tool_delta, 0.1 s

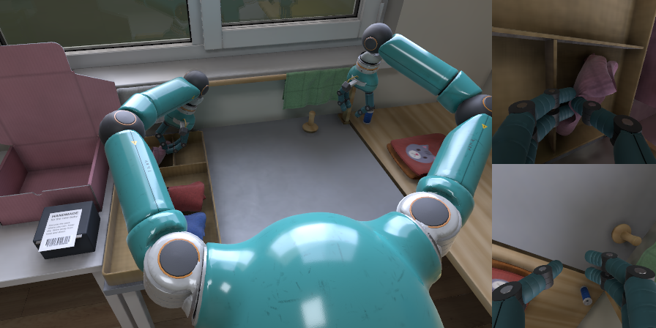R 323 551 892, -2 98 17, -65 -14 75, 26, tips 0 -22 146, 12 21 146, -12 21 147. L -250 656 838, -46 88 -10, -86 -48 -18, 0, tips 0 6 143, 12 -6 145, -12 -6 145. Base. Camera 721, 0 65 76, 100 0 0

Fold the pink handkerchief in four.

R500500500500500500499t500500500i500500500m500500500 L500497498500500500500t500493497i500506498m500505498
